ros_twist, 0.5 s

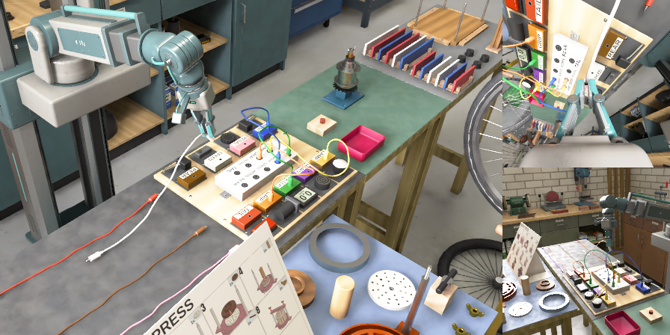R 590 31 176, 10 24 -97, -90 -39 -19, 5. Camera 1369 -743 960, -49 60 -63, 75 66 5

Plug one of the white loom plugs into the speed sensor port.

twist: {linear: {x: -0.041, y: 0.108, z: -0.122}, angular: {x: -0.92, y: -0.30, z: 0.42}}
gripper: {position: 0.000}
